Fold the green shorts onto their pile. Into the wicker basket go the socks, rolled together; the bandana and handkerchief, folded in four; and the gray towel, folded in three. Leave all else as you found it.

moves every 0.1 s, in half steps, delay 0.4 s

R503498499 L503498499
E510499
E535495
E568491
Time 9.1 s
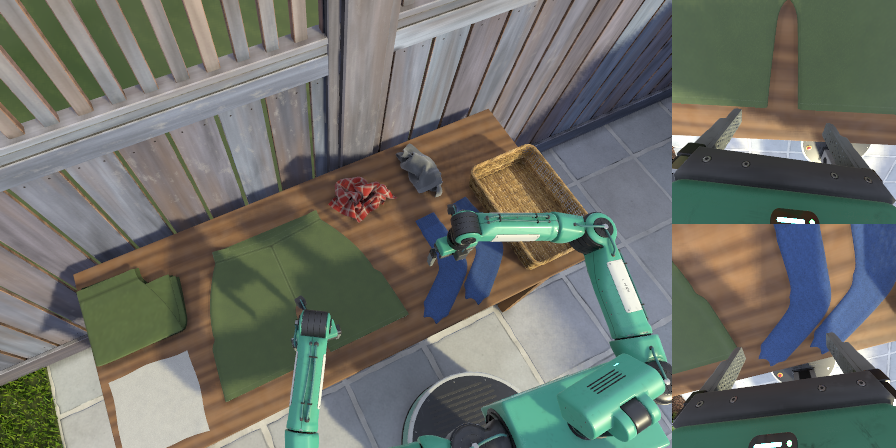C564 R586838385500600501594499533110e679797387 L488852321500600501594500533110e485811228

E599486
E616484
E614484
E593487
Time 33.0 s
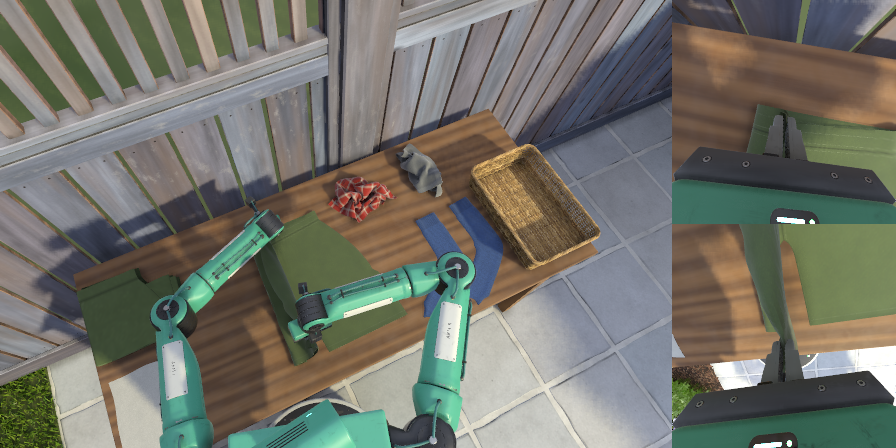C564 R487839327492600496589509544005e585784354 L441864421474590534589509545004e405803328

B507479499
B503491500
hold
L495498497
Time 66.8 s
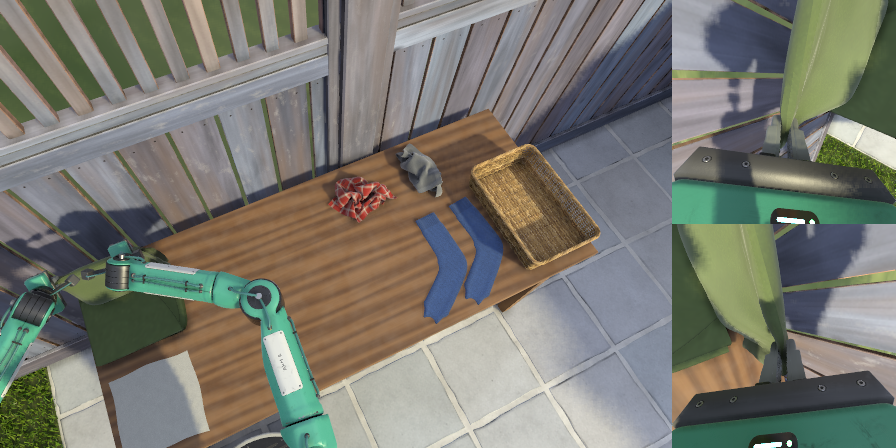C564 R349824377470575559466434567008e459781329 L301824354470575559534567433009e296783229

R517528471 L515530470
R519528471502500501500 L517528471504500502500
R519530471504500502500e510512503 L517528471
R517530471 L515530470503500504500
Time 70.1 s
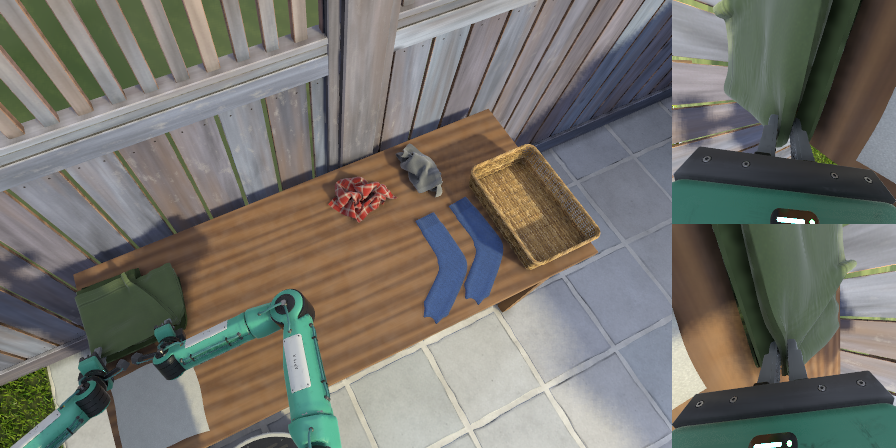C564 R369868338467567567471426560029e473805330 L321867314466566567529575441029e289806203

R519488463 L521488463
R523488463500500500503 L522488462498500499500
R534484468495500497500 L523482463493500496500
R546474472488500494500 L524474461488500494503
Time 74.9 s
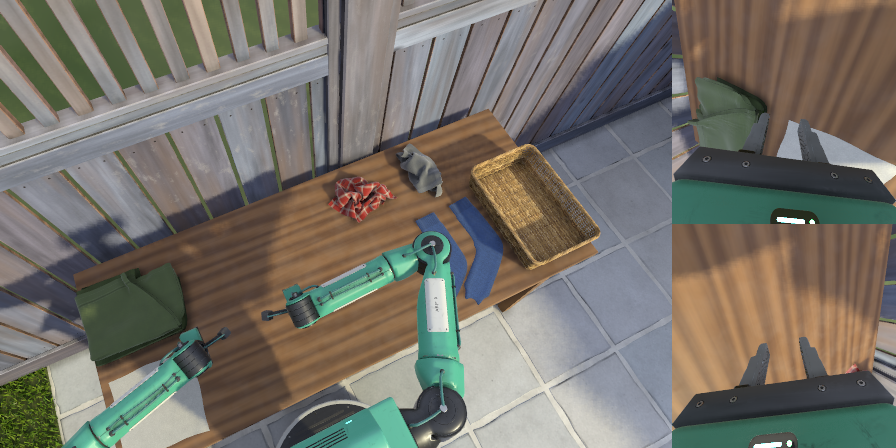C564 R475846354481590538460457581041e571790370 L410846321481591537540542419039e357791233

B499422500
B500423500
B500424499
B499424499
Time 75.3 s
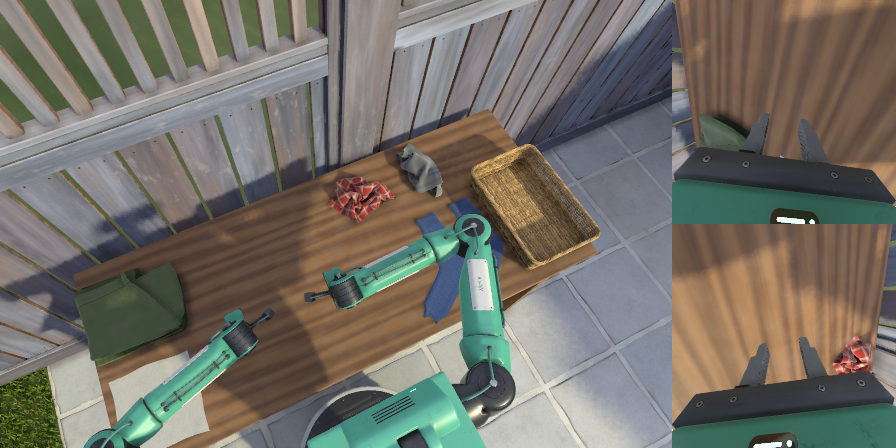C564 R504846368481590538460457581041e600790384 L438846335481591537540542419039e386791246

B499426500
B499427500
B499428499
B499429499
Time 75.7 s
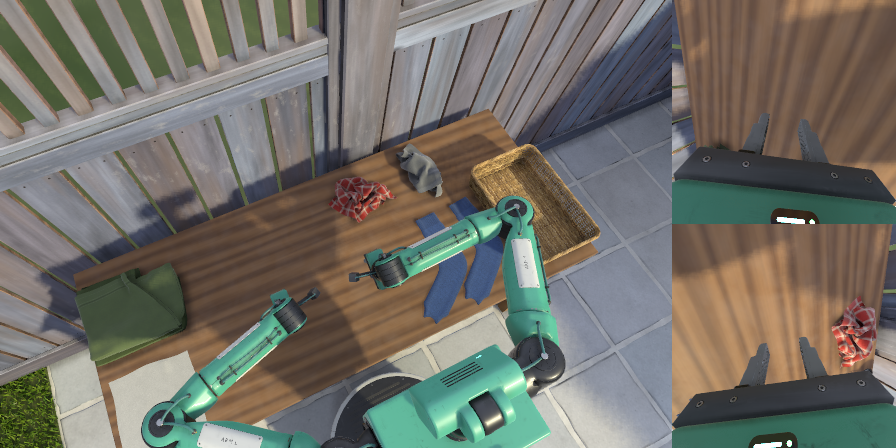C564 R534846382481590538460457581041e630790398 L468846350481591537540542418039e415791261

B499431500
B499434500
B499437500
B499440500
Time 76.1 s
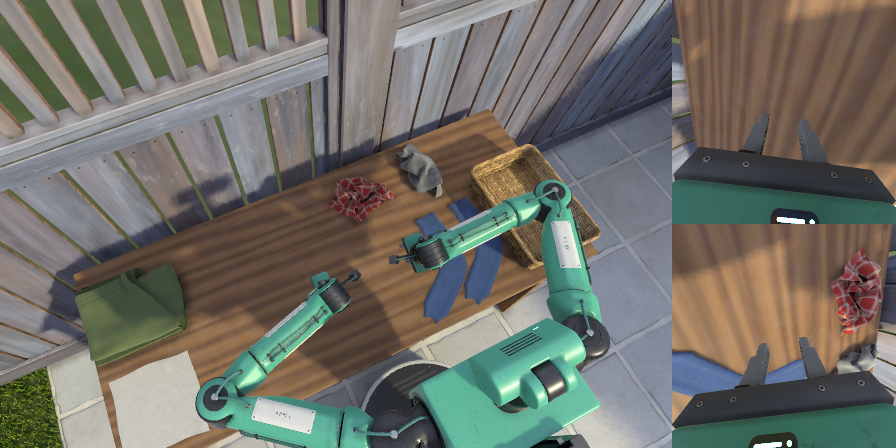C564 R561846396481590538460457581041e658790411 L496846363481591537540542418039e443791275

B500443500
B500447499
B500451499
B499456500
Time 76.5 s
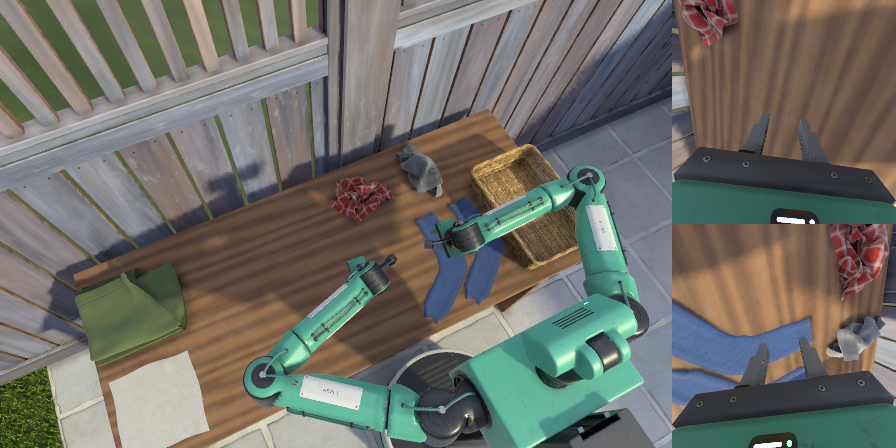C564 R586846407481590538460457581041e682790423 L520846375481591537540542418039e467791286

B499460500
B499464500
B500469500
B500474500
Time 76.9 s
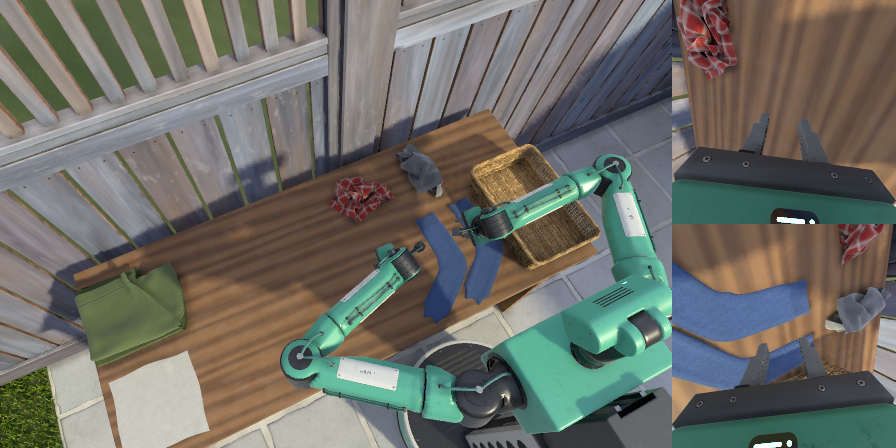C564 R605846417481590538460457581041e701790432 L539846385481591537540542418039e486791296

B500479500
B500484500
B500489500
B500494500
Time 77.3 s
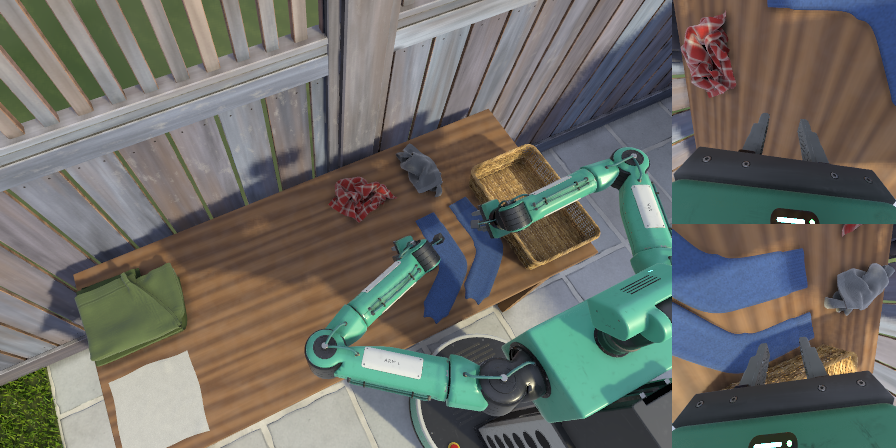C564 R617846423481590538460457581041e713790438 L552846390481591537540542418039e498791302

hold
hold
hold
hold
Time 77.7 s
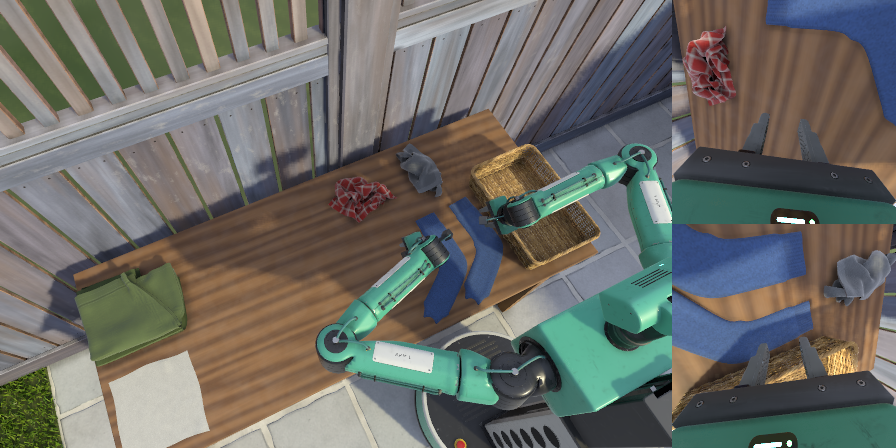C564 R622846425481590538460457581041e718790440 L556846392481591537540542418039e503791304

hold
R501502503498500499500 L513502497498496499500
R500506509497500496500 L526506493497492496503
R497514519494500495500 L546514489494486495500
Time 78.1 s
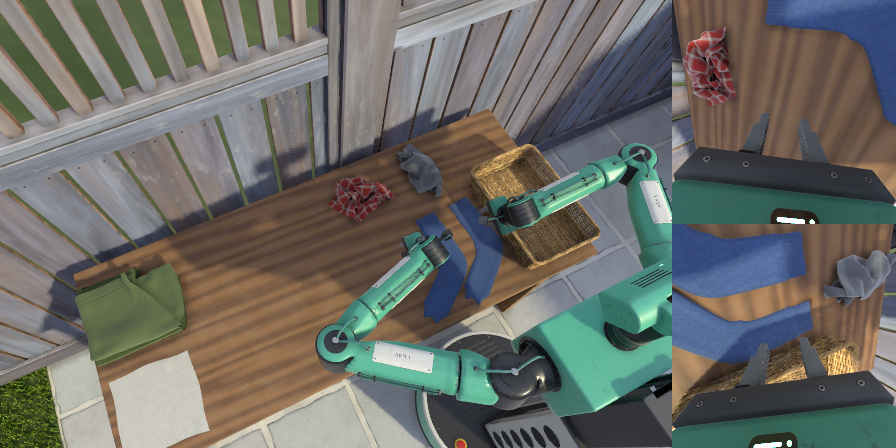C564 R622846425481590538460457581041e718790440 L556846392481591537540542418039e503791304

R494520526491500491503 L563520485491482491500
R494522530489502490500 L575524484489478490500
R493524532487502489500 L579524481490476488500
R493524532487500489500 L581526480490474488500
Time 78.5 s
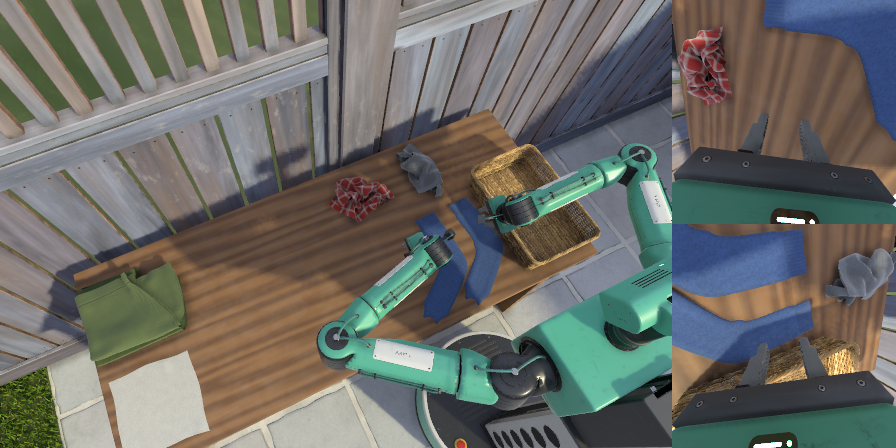C564 R621847427484592536459460582041e718790440 L561848391482592534546539420042e504793308

R493524532487500489500 L583526481490474488503
R493524532487500489500 L584526479488474488500e539532566
R492526534488500488503 L583524481488474488500
R490524533490500488500 L583526481488474488500
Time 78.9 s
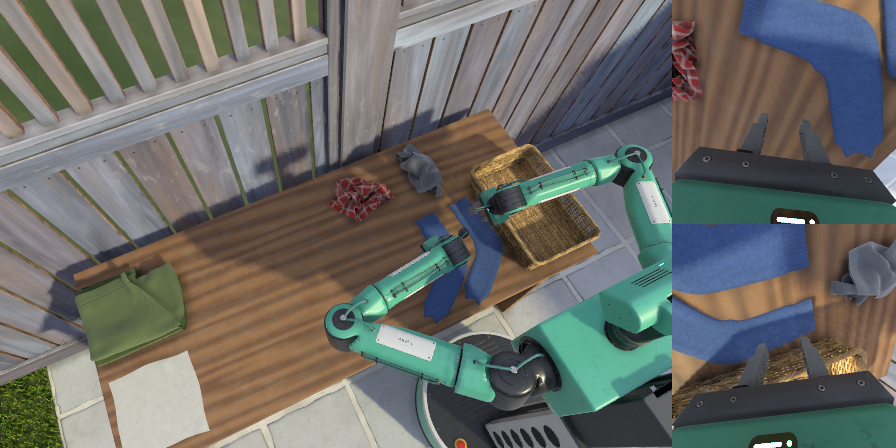C564 R619853434492596528457471586044e715792440 L577854388484596524562529427042e509799321

R490524533489502490500 L583526481490476488503
R493524532487502489500 L581526480490476488500
R493524532488500488503 L583524481488474488500
R494522530490500488500 L578524483489476490500
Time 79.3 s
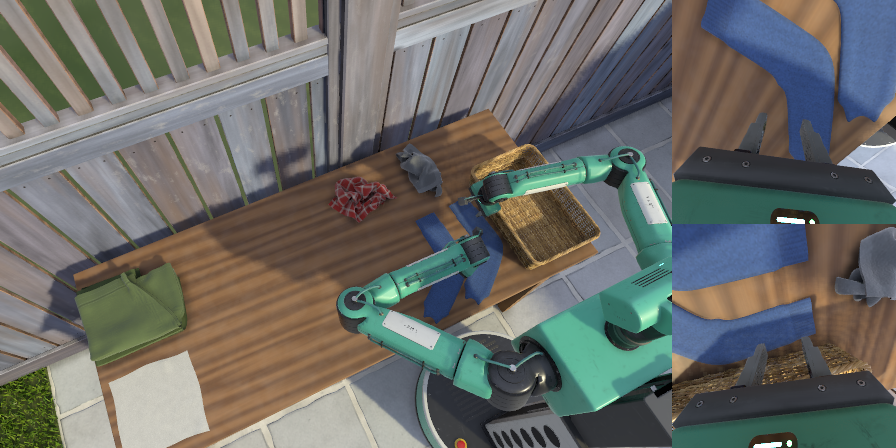C564 R618858440499598520455482588047e712793440 L592859384489598515575518437045e515804332

R493520528491500491500 L571522482491480491500
R495514520492502494500 L554516486493484492500
R496508512496502496500 L536508491496488494500
R499502506 L518502495
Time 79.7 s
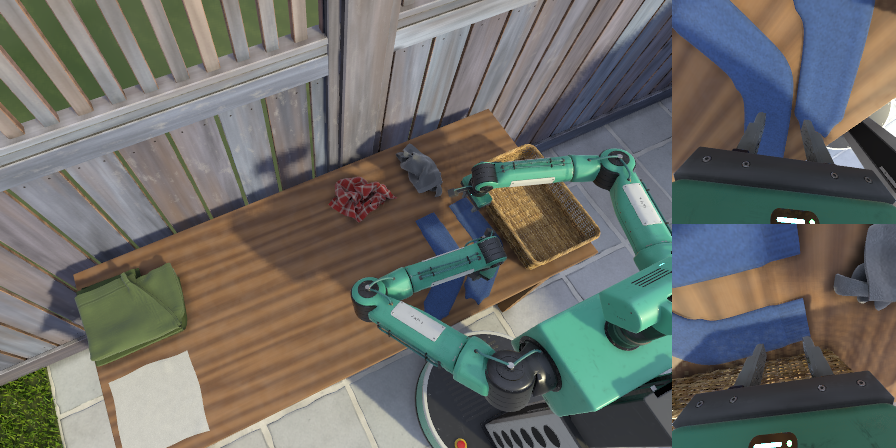C564 R616863447508599511455494589050e706795439 L610864381495600505587507451048e525814342

hold
L501498498
hold
hold
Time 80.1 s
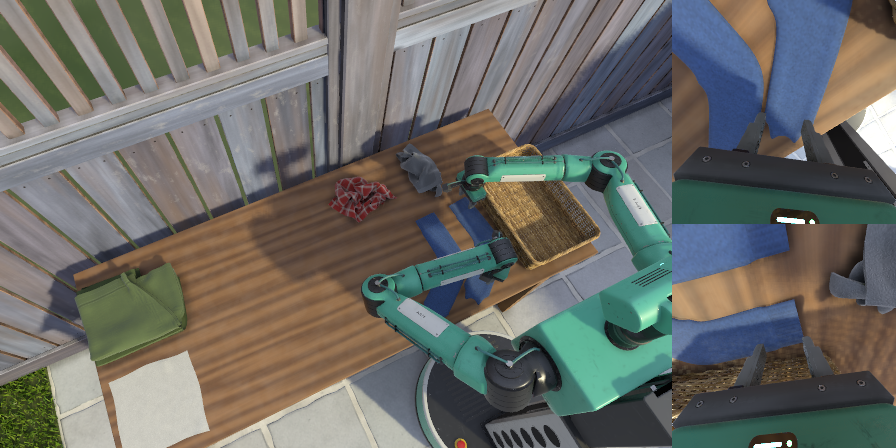C564 R615867452513599506456500590050e701797438 L620868378500600500592500461048e534822347

hold
L499500497
L498500499
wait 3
R499504497 L501502498
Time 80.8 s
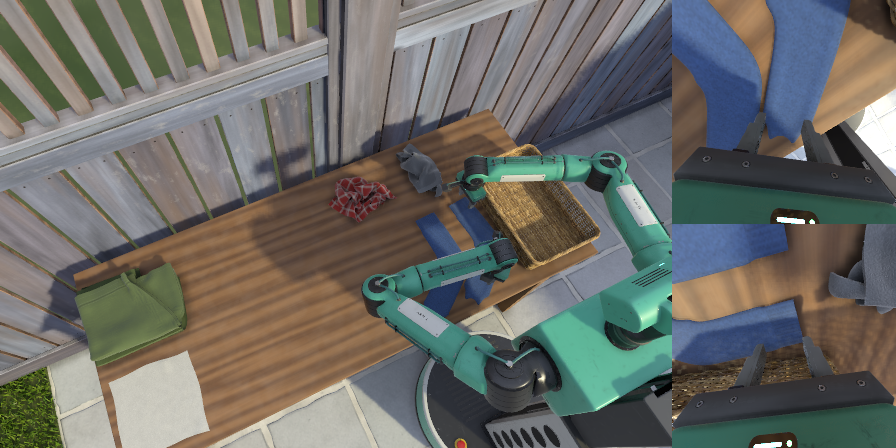C564 R615866452512599506456500590050e701797438 L620868378500600500592500460048e533822347

R499510497 L501508498498500499500
R500520496500498500500 L501518498
R501528494e490510497 L503526499
R499532493 L503530499
R498530495 L504528497
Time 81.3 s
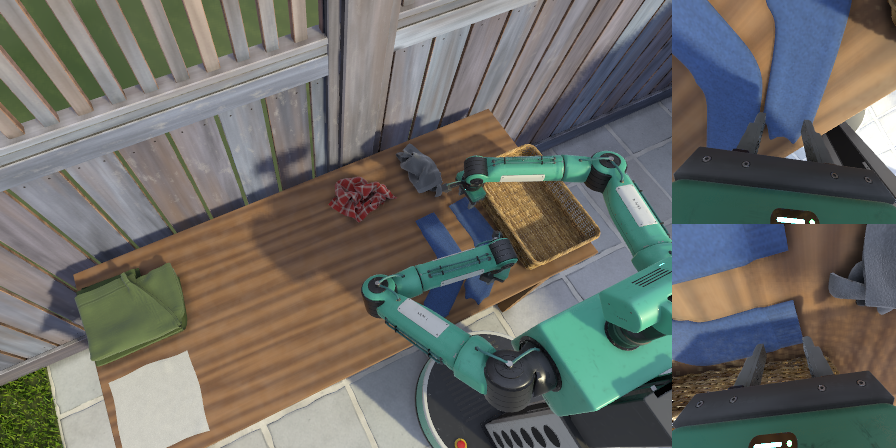C564 R615868452512599506456500590050e700798438 L620869378500600500592500460048e533822346

R500524496 L503520499
R500516496 L503514499
hold
hold
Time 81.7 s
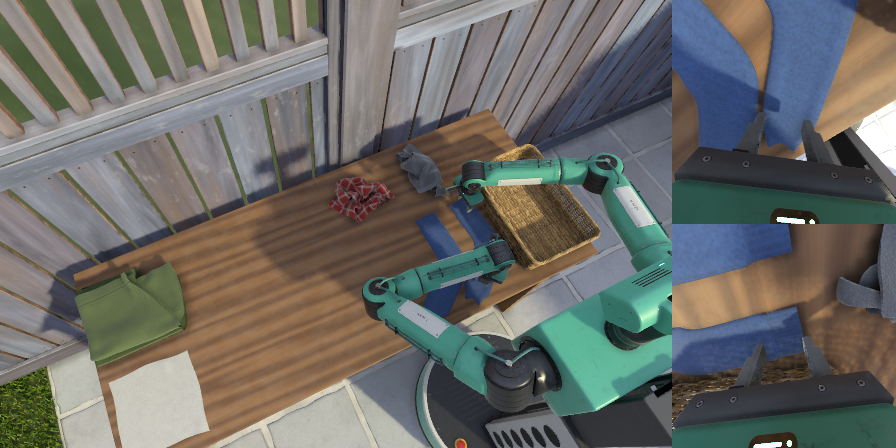C564 R614874451512599506455500589050e699800438 L620875379500600499592500460048e534825345

hold
hold
hold
R501500498 L501500498
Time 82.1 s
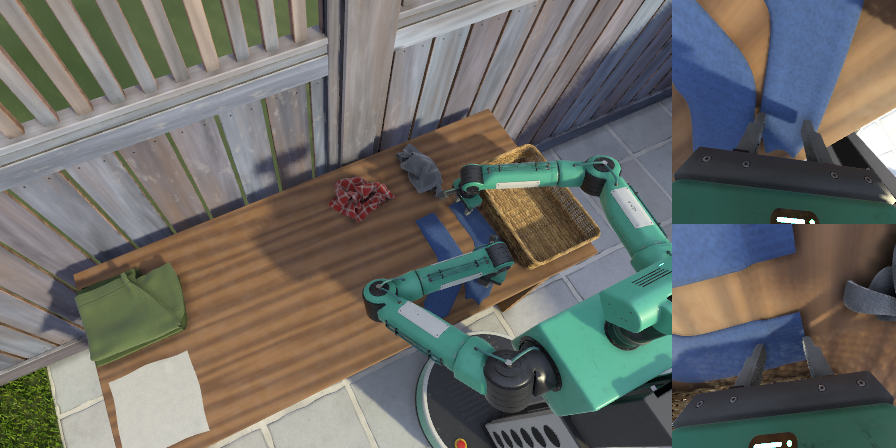C564 R614876450512599506455500589050e699802437 L620877379500600499592500460048e534826345

R501502498 L501502498
R503504499 L501504498
R503506499 L501504498
R503506499 L501504498
R501504498 L499504497
R501504498 L499504497
R501504498 L501504498
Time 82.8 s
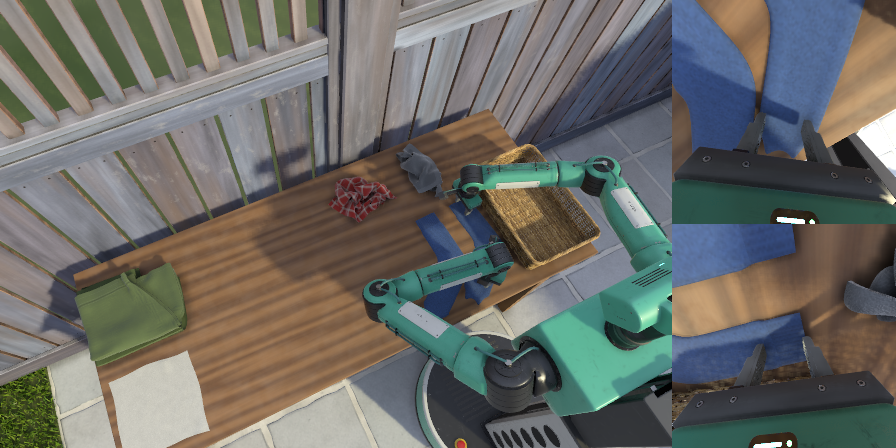C564 R614877451512599506455500589050e699802437 L620877379500600500592500460048e534826344

R501504498 L501504498
R503506499 L501504498
R504506497500500500492 L500504500500500500493
R504504496 L500504500
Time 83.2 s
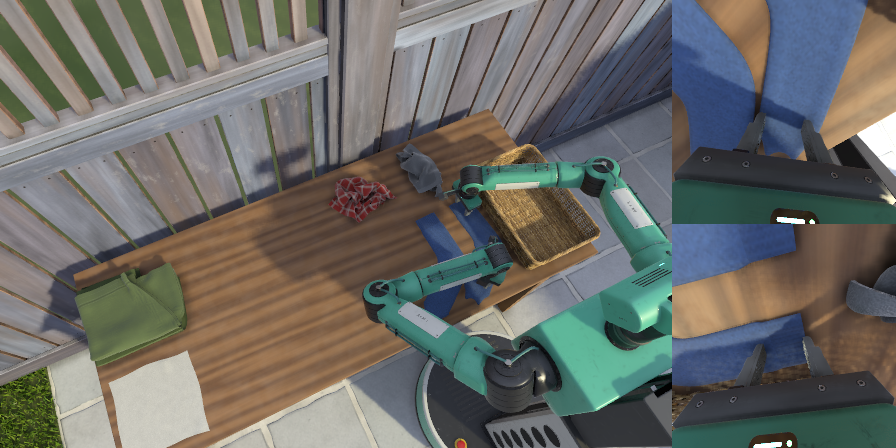C564 R615879451512599506455500589050e699803437 L620878378500600499592500460048e534827344

R505504494498500499490 L500504500500500500490
R504504491498500499490 L500506500
R505504489499500497490
R507506490501500498493 L500504500
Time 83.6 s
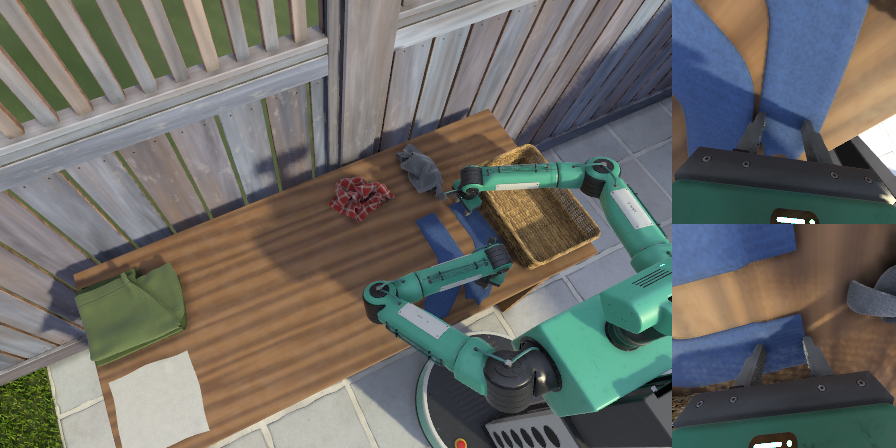C564 R615879451512599507455499589049e699803437 L620879378500600499592500460048e534827344

R506504492500500500490 L501504498500500500490
R506504492498500499490 L501504498502500501490
R504504491498500499490 L501504498502500501490
R505504489 L501504498500500500490
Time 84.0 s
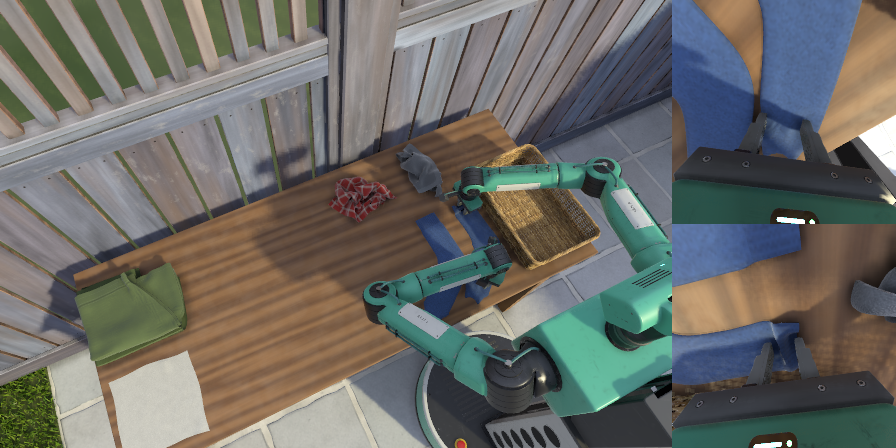C564 R615879449512599507455500589025e700803437 L620880379500600499592499460039e534827344

R507504490498500499495 L501502498500500500490
R507504490498500499495 L500504500499500502490
R504504491 L500504500499500502491
L498504499500500500495
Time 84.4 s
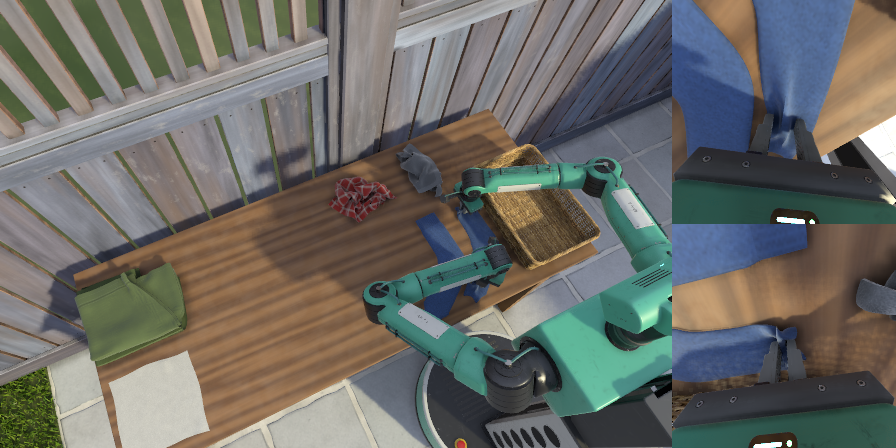C564 R616879448512599507455500589010e701803437 L620880378500600500592500460020e534827344

R502506496 L499504497500500500495
R502506496501500498490
hold
hold
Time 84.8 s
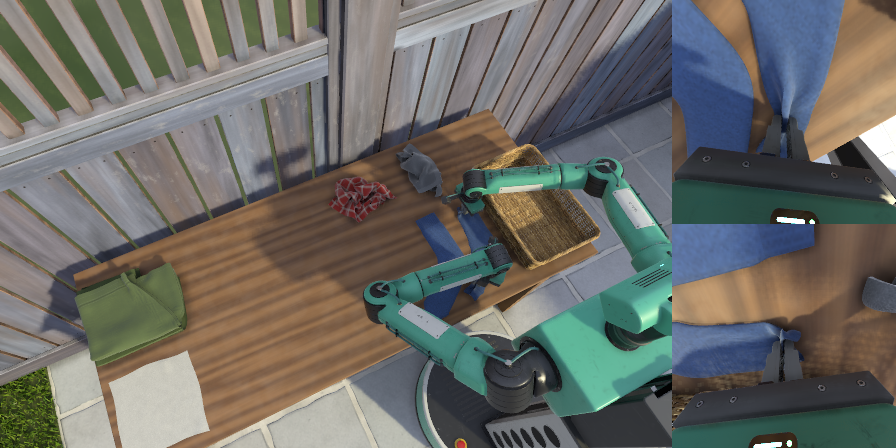C564 R616879447512599506455500589004e701804437 L620880379500600500592500460009e534827344

hold
hold
R502498496 L499496497
R500490496 L499488497
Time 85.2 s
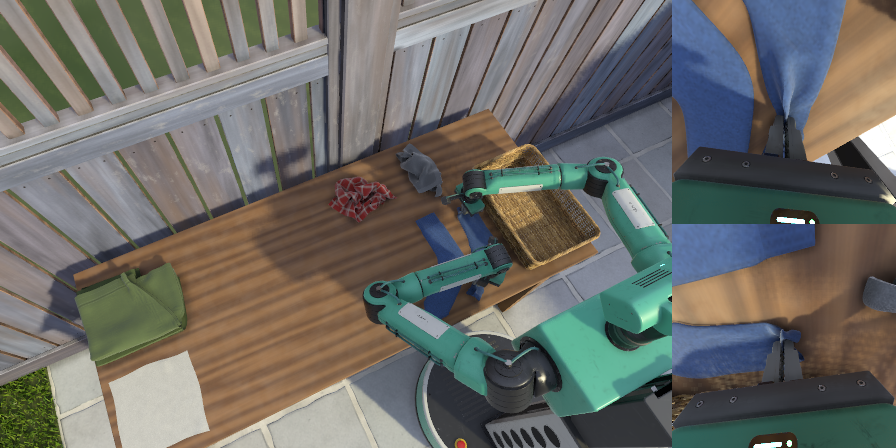C564 R616879447512599507455500589003e701803437 L620880379500600500592500460003e534827344

R498476495 L497476496
R495462493 L496462496
R494454495 L494456495502498501500
R492456494 L494458495
R487464491497500501500 L487466491
R481474488496500503500 L478474489
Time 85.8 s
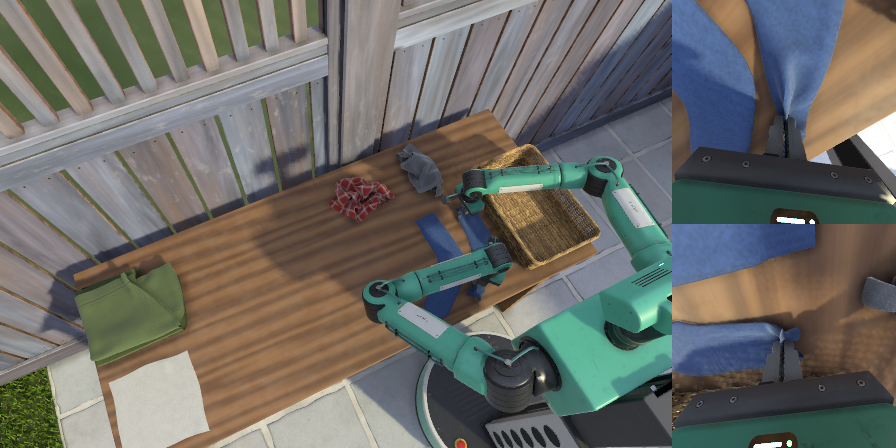C564 R616876447513599506455500589003e701802438 L620876378500600499592500460003e534825344

R474486485498500504500 L470486485
R467494481500500504500 L462496481
R464500478497500505500 L460500478
R464502478497500505500 L460500478
